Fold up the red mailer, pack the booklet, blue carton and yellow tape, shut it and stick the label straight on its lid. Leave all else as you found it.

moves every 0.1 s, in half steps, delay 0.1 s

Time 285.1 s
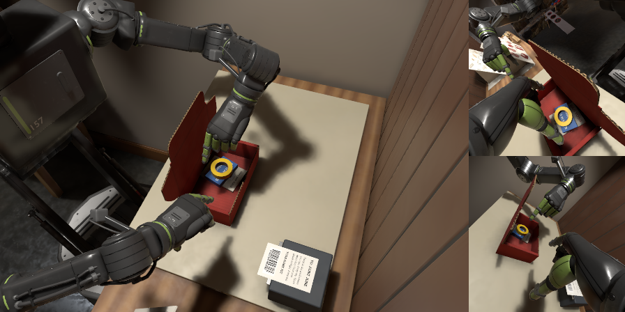C555 R473682337515596522556473579072t515488623i515606624m507544575r490540566l478539559e383662291 L483684390487599509556500583072t515512623i515394624m506456574r490459566l479460559e481672465

R498460501e503462501 L496460501e499462498
R498460501e501462502 L498460501e499462498
R496468501e501464502 L498466501e497462499
R496482501e499476503 L496482501e498474501
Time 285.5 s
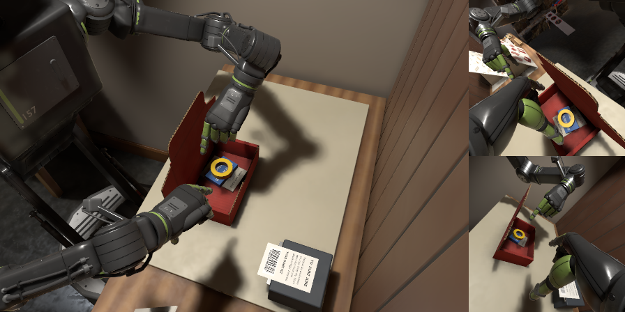C555 R473673337515596522556473579072t515488623i515606624m507544575r490540566l478539559e383653291 L483676390487599509556500583072t515512623i515394624m506456574r490459566l479460559e481663465

hold
hold
L498496501
hold
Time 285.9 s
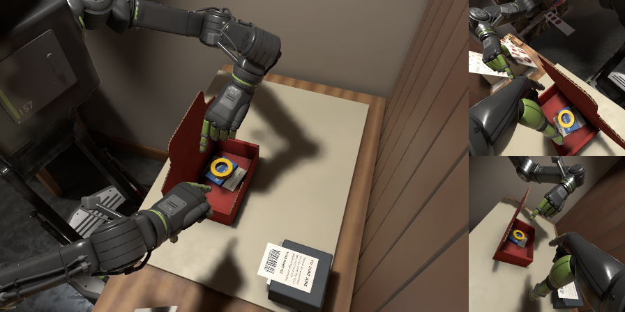C555 R473672338515596522556474579072t515488623i515606624m507544575r490540566l478539559e383650291 L483675390487599509556500583072t515512623i515394624m506456574r490459566l479460559e481660465

L497494499
L496484489487498500500
L496472474471498501500
L494466468461498502500
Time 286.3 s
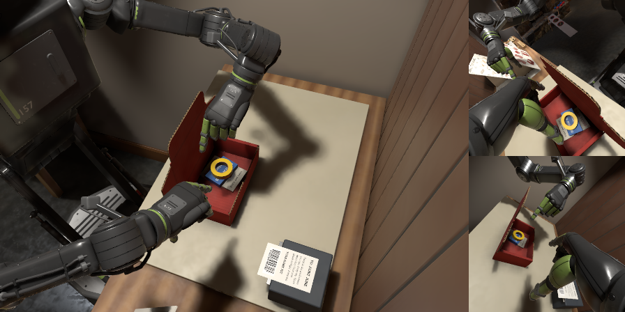C555 R473672337515596522556473579072t515488623i515606624m507544575r490540566l478539559e383650291 L483673388487599502556506583072t515512623i515395624m506456574r490459566l479460559e481661466

L494464468461498502500
L495476478473498502500
hold
L497496499
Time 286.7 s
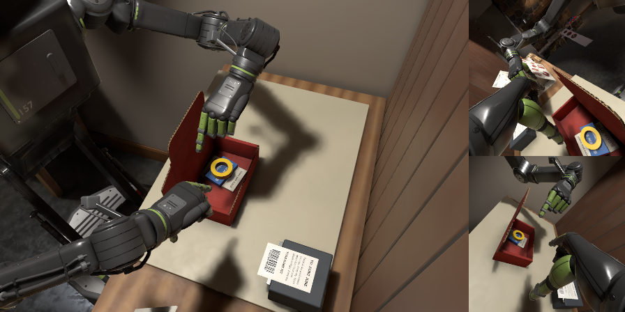C555 R473672338515596522556473579072t515488623i515606624m507544575r490540566l478539559e383650291 L483667382485597479554525580072t515512623i515395624m506456574r490459566l479460559e479664467

hold
hold
hold
L496498501
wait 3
B500497508
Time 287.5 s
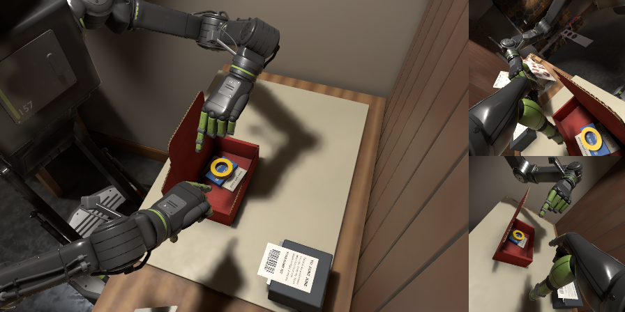C555 R473672338515596522556473579072t515488623i515606624m507544575r490540566l478539559e383650291 L483667382485597479554526580072t515512623i515395624m506456574r490459566l479460559e478664467

L496498499 B501491524
L496498499499500498500 B503483541
B504478553
B504476560
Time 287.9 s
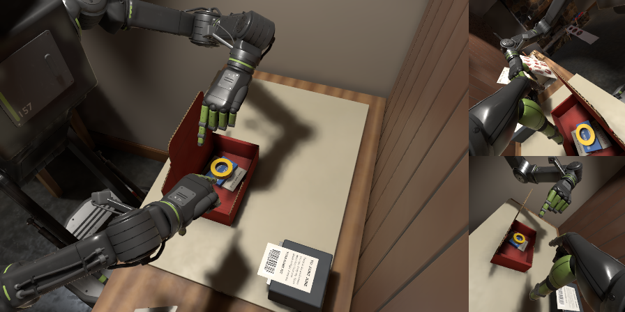C555 R477672343513596523549474583072t515488623i515606624m507544575r490540566l478539559e389650289 L482667387488597478547526584072t515512623i515395624m506456574r490459566l479460559e473664471

B503477557
L498498502 B503480548
B502487533
B501495515
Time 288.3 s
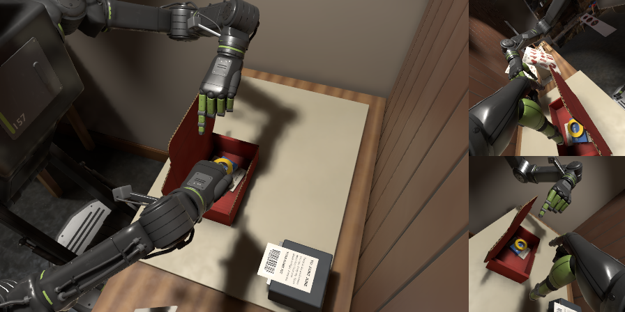C555 R481672350510596525536473589072t515488623i515606624m507544575r490540566l478539559e405650284 L480667395491597476535525590072t515512623i515395624m506456574r490459566l479460559e457664478

hold
hold
R498498502
hold
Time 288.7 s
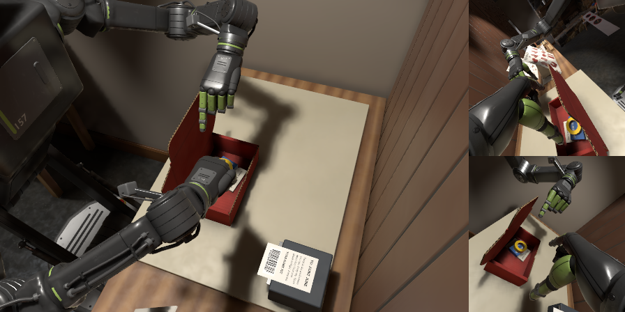C555 R482672352509596525534474590072t515488623i515606624m507544575r490540566l478539559e407650284 L480667397492597476532525591072t515512623i515395624m506456574r490459566l479460559e455664479

hold
hold
hold
hold
R486498499500508504500t500512502i500489502 L499500514502492504500t501485502i500511502
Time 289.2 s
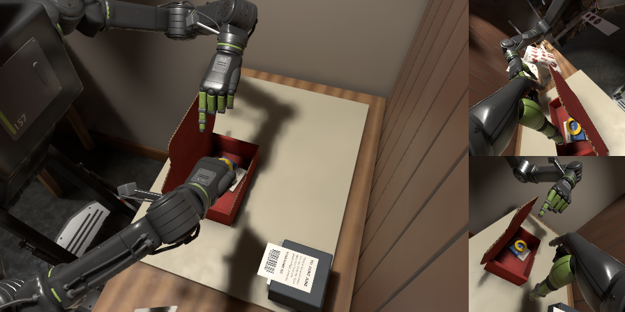C555 R482672352509596525534473590072t515488623i515606624m507544575r490540566l478539559e407650284 L480667397492597476532525591072t515512623i515395624m506456574r490459566l479460559e455664479

R474500495502518508500 L499504526504482508500
R470500494502522510500t500514501i500487501 L500504532504478510500t500487501i500513501
R470500493503520512500t500510500i500489500 L500504532506480510500i500511500
R472500493501520512500t500509499i500490499 L499504530506480510500i500510499
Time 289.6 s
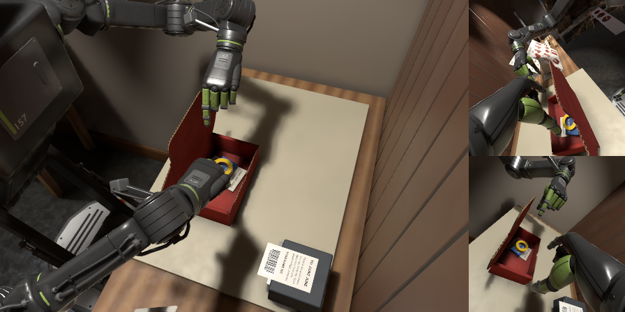C555 R478672351507597525544474586054t515500625i515593626m507544575r490540566l478539559e403651281 L481668402489597477522524595051t515498626i515407626m506456574r490459566l479460559e452664484

R472500493500520510500t500510500i500490500 L501504530504480510500t500498498i500510500
R472500493502520510500t500511500i500489500 L502506532504480510500t500491500i500511500
R472500493503520512500t500511500i500489500 L501504530506480508500t500489500i500511500
R470500493503520512500t500509500i500495500 L499504530506478508500t500489500i500505500
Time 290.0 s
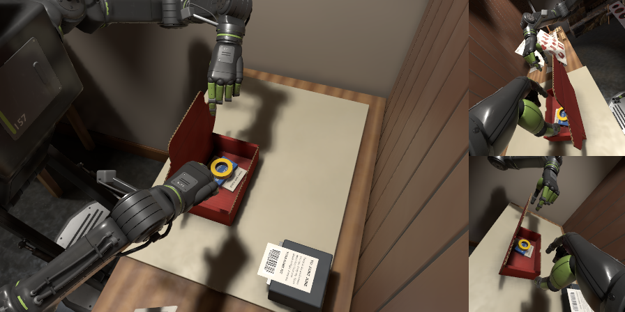C555 R473673350503597525559478578034t515512625i515580626m507544575r490540566l478539559e398650276 L481670409485597479505522597040t515493625i515420626m506456574r490459566l479460559e447662490

R470498493500522510500t500498500 L500506532506478510500t500491500i500504500
R472500493500522510500t501508498i501489498m500500498r500500499l501500499 L502504532506480510500t500501500i500503500
R472500493502520510500t500503500i500497500m499500500r500500501l501500500 L501504530504480510500t501497499i501510498m500500499r500500499l500500499
R472502493503520512500t500511498i500491498m500500499r500500499 L501506530504480508500t500499500i500502500m501500500r500500501l500500501
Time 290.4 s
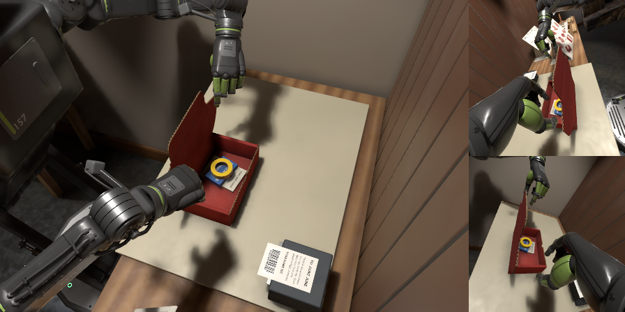C555 R467673349500597526571482568026t515518625i515574626m507544575r490540566l478539559e393649273 L482671415482597481490517598025t515482625i515426626m506456574r490459566l479460559e443659497

R472500493501520512500t499498501i499503501m500500501r500500501 L500504532506480508500t500492499i500505499m500500499r500500499l500501500
R472498493500520510500t499498500i499504500 L500504532506480510500t500497500i499496501m500500501r500500501l500500501
R470500493502520510500t500496501 L499504530504480510500
R470500494502520510500i500502500 L501506530504480510500
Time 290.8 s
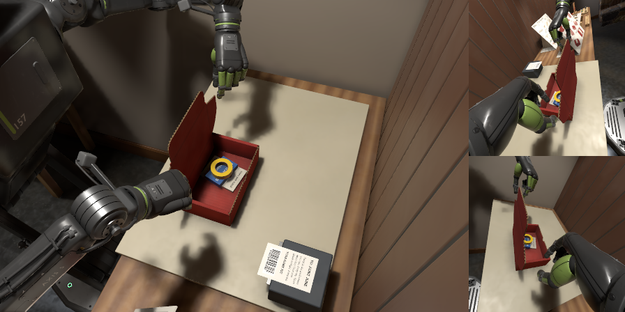C555 R461674348495596528583488555019t515523624i515570625m506544574r490540566l479539559e388647270 L482672422478596482472511595019t515478624i516432625m506456573r490459565l479461559e438656503

R472500491501520512500 L502504532506480510500
R472500493501520512500e486486491 L500504532506480510500
R472500493502520510500 L499504530506480508500
R472500493502520510500 L499504526504482508500
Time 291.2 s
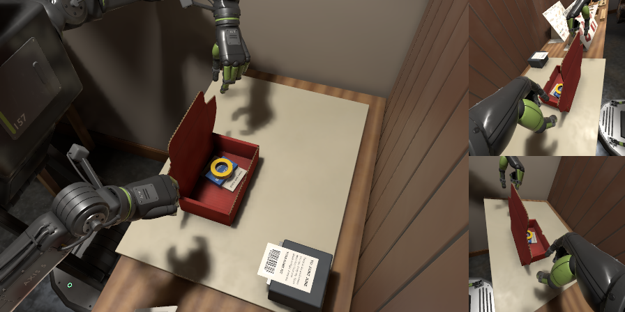C555 R455674346492595530590494543021t515522625i515572625m506544574r490540566l479539559e384646268 L483674428474595482459506591021t515478624i515428626m506456574r490459566l479461560e433651508

R474500493500518510500 L501502522504484506500
R486500497500510506500 L499502514
R494500498
L498498500500500500500
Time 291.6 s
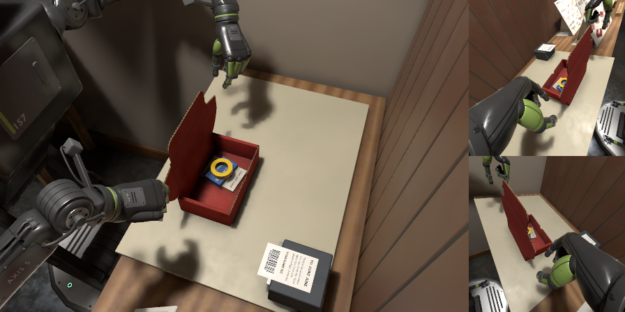C555 R450674345490594532595500530021t515522625i515572625m506544574r490540566l479539559e380645266 L483675434471594482448500585021t515478624i515428626m506456574r490459566l479461560e430646511

R498498498
R500498502 L496498494
R507506520 L495506478
R516516537t500502500 L492514460i500501500
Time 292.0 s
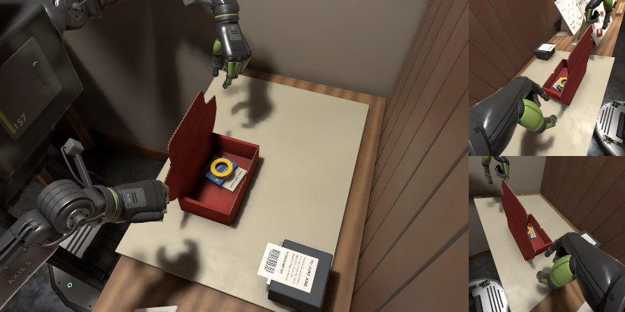C555 R450674346490594533595500530021t515522625i515572625m506544574r490540566l479539559e381645267 L483675434471594482448500585021t515478624i515428626m506456574r490459566l479461560e430646511

R518520543t500507499i500495500m500500499r500500499 L488518455t500495500i500507499m500500499r500500499l500500499
R516520541t500504500i500496500m500499500r499500500 L486520457t500496500i500504500m500500501r500501500l500501500
R512516537500498498500t500501500i500499500 L484518461500502500500t500496499i500505499m501500500
R512514533500496498500t500505499i500496499m500500499r500500499 L486514465500506500500t500490498i501510498m500500497r500500497l500500498
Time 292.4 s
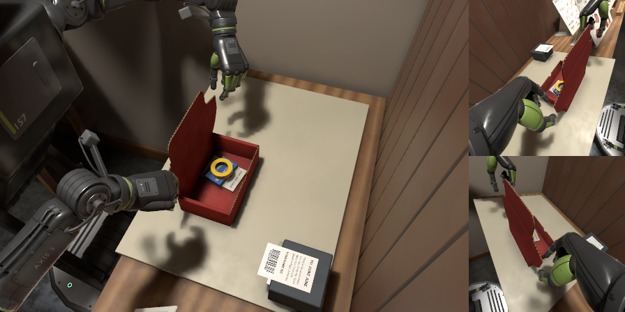C555 R454679354489594532595500530015t515526624i515569625m506544574r490540566l479539559e389649271 L481679425471594482448500585015t515475624i515433625m506457574r490460566l478461559e433652508

R509512520500492500500t500504500i500496500m500501500r501500500 L491512476500508500500t500497500i500504500m499500500r500499500l501500500
R504510508500490500500i500497500 L497510488500510500500i500502501m499500501r500500501
R504506500502488500500t500502501i500498501m500500501 L502504492500512500500t500500501i500501501m500500502r500500502
R504500498502486500500t500503500i500497500r499500500 L504498494500514500500t500498501i500504501
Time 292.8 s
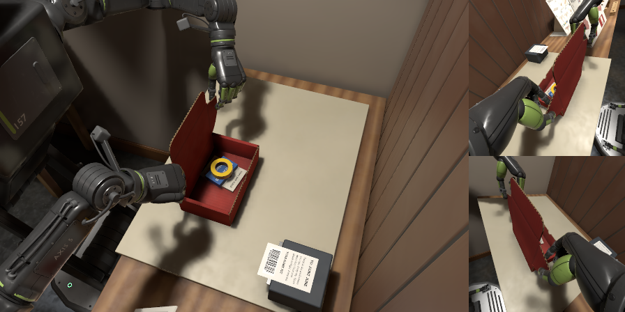C555 R457682359488594532594500535010t515530624i515565625m507544574r491540566l479539559e394651274 L480682420470594484453500588008t515470624i516437625m506457573r490460565l479461559e436657504

R506498498500486498500t500504500i500496500 L504498494500514500500t499502500i500505500
R506496500500486498500t500505500i500495500 L504498494500514498500i500506500
R506498498500486500500t500504500i500496500 L504498494500514500500i501507500
R508498498500482500500i500495500 L506498494500516500500t500501500i501506500
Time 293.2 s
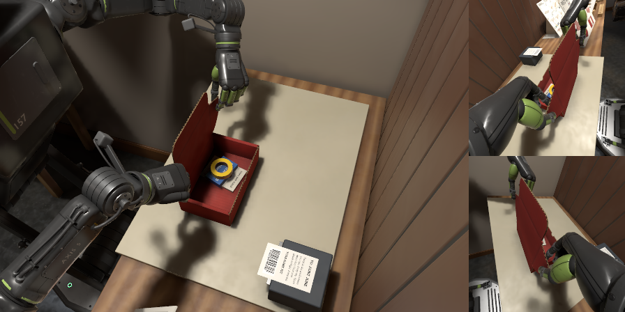C555 R458682359485594531589500545005t515533625i516562625m507544574r490540566l479539559e395651275 L481683419468594487462500593007t515472624i516443626m506457574r490460566l479461560e439659500

R512498499500476500500t500499500i501495500 L507498490500524500500t500495499i501505498
R514498503500470500500i500497500 L507498486500532500500t501487497i502511495m500500498r500500498l500499498
R516498505500466500500t500509497i501495498m500500499 L507496482500536500500t501485497i502511495m500500497r500500497l500500497
R518498507500464500500t501519494i502490496m500500497r500500497l500500497e535494524 L507496480500536500500t500488498i501508497m500500497r500500497
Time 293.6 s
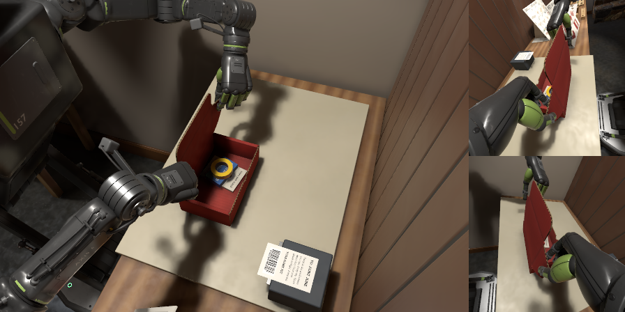C555 R460682359480594528582500557003t516533625i516557626m507544574r490540566l479539559e399651277 L483683418467594492476500597005t516473624i517448625m506457574r490460566l479461560e445662493

R516498509500464500500t501525491i503485493 L505496478500536500500t499487497i502509497m500500497r500500497l501500497
R515498511502464500500t500524491i503485493m500500497r500500497 L501496476500536500500t498485496i502510496m500500497r500500497
R513496515502462500500m500500497r500500497l501501498 L499496476500538500500t498483494i502511495m500500497r500500497l501499498
R511496517502462498500t500520492m500500497l501501498 L497496476500538498500t499481494i502512494m500500497r500500497l500500498
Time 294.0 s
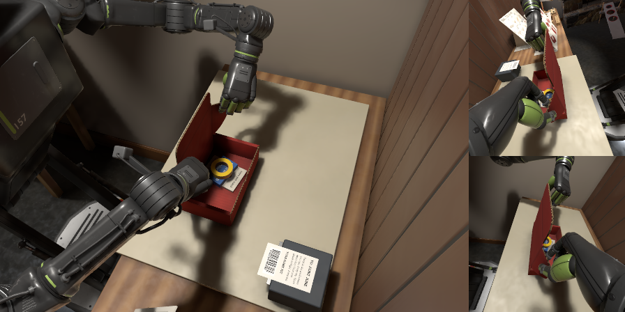C555 R465682360473594521561500579000t517538624i517553624m507544571r490540563l479540557e406650283 L485683414465594502506500600000t517469624i518452624m506456570r490460562l479461556e453663483

R509496520500462498500m500500497r500500497l501501498 L495496476500538498500t500481493i502514493m500500497l500500498e532488456
R507498520500464500500t502518492m500500497r500501497l500500498 L493498476500536500500m500500497r500499497l500500498e530478464
R507498520502464500500 L491498478498536500500t501484495i502513495m500500497l500499498e526476469
R505496520504464498500m500500497r500501497l500500498 L489496481496536502500t501491498i500507498e524478467
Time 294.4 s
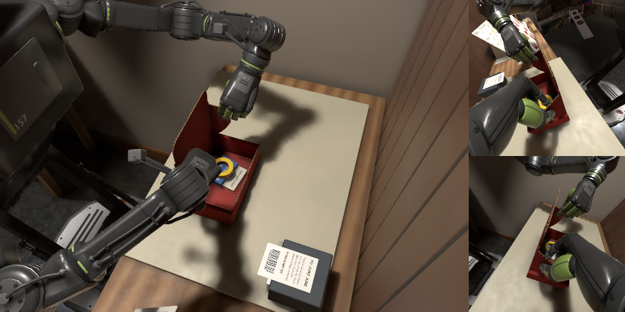C555 R467682364468594513537500593000t515540623i518553624m507544567r490540560l479541554e415650291 L485683409468594511533500594000t515466623i518452624m506456566r491460559l479461553e459660474

R501496518506468498500 L487496483494532502500t502494498i499505498m500499498r499499499l500499499e521480473
R499498518508472498500 L485498483494528504500r499499499l500499499e517480477
R497498520508474500500t503517493m500501498r500501499l500501499 L485498483494526504500t503490497i501506497m500499499e515480479
R495498520508474500500 L485496485494526504500t503487496i501507497r500499499l500499499e515482477
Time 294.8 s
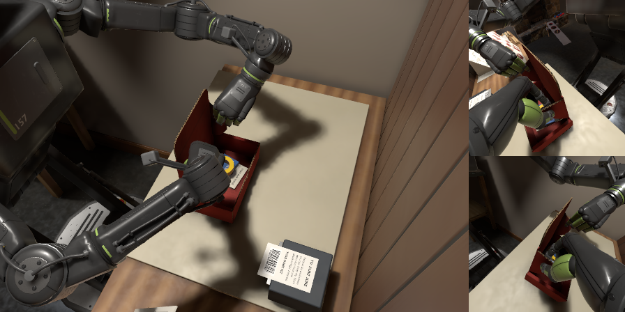C555 R468682367467594509517496599000t515540623i518553624m507544565r490541557l478541552e421650299 L483683406469594515553504585000t514467624i518453624m506456563r490459557l479459552e463656469

R495498516508476500500 L483498487494524504500t503485495i501509496r500498499e513484481
R495496514506480500500t505517493r500502499 L483498489494520504500t504483494i502511495e511482485
R495496510504488500500 L490498493496512502500t504481493i503512494e508484492
Lt504480493i503513494e504490496
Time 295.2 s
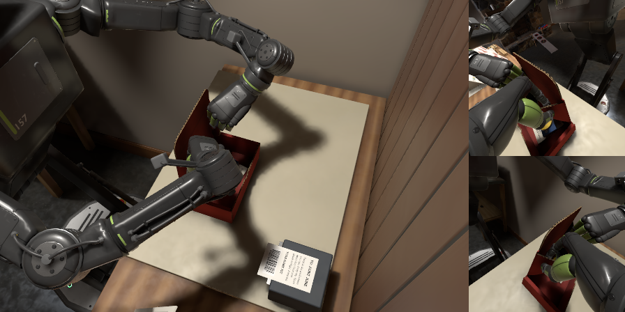C555 R468682371465593508496490599000t514541623i518552624m507545563r490542556l478542551e424650306 L480683404469593517569510572000t514466623i517454624m506455563r490457556l478458551e466652466

R498498498498506500500 L500498498502492498500
R500496492496514500500 L504498502504484498500e501488512
R499496486494522498500t507517493 L508498506504478496500
R499496480492526498500t505513496i501490496 L510496509506474494500t504486495i502511495
